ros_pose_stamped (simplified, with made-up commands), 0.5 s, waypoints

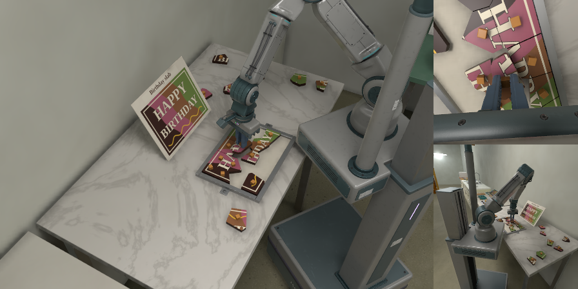R 227 399 60, 1 0 -100, 96 29 0, 12. Base. Camera -635 915 1124, 61 -30 -73, -45 -90 0
pose: {position: {x: 0.2269, y: 0.3986, z: 0.0605}, orientation: {x: 0.596, y: 0.803, z: 0.000, w: 0.003}}
gripper: {position: 0.0122}
base: {forward: 0.0000, left: 0.0000, turn_left: 0.000}

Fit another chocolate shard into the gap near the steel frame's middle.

pose: {position: {x: 0.2237, y: 0.3995, z: 0.0522}, orientation: {x: 0.596, y: 0.803, z: 0.000, w: 0.001}}
gripper: {position: 0.0113}
